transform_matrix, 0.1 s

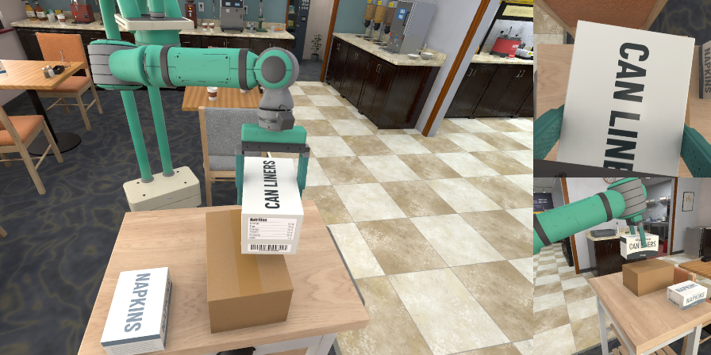R 794 -5 1146, 20 -12 -97, -54 -84 0, 119. Camera 1160 -296 1546, -64 49 -59, 56 82 7
matrix: 0.820 -0.535 0.204 0.794 -0.521 -0.845 -0.124 -0.005 0.239 -0.004 -0.971 1.146; gripper: 0.119

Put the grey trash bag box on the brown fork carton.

matrix: 0.875 -0.436 0.211 0.795 -0.423 -0.900 -0.106 -0.049 0.236 0.004 -0.972 1.138; gripper: 0.113
